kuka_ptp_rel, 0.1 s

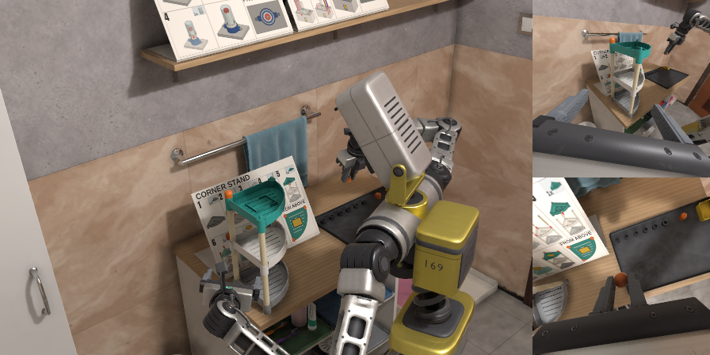R joints 114 83 -98 133 -98 95 76, 361 -342 259, 31 -17 -94, -47 -88 0, 22. L joints -19 50 44 116 -55 76 -64, 356 320 294, 48 -84 -24, -88 -45 -17, 110. Torso joints 410. Base. Camera -363 1192 1171, 50 -73 -47, -84 -54 -6

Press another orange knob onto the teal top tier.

R: PTP_REL {A1 0.82, A2 -3.56, A3 1.53, A4 0.74, A5 2.58, A6 0.58, A7 1.20}
R: GRIP(0.0)
L: PTP_REL {A1 0.02, A2 0.02, A3 -0.08, A4 -0.04, A5 -0.02, A6 -0.03, A7 -0.03}
